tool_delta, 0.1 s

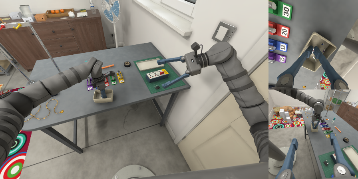R 139 366 425, -89 46 5, -9 -28 96, 124. L -207 607 471, 0 100 0, 45 0 -89, 3. Camera 624, 0 75 66, 100 0 0

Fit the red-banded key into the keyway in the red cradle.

R500500500 L500500493500500499499
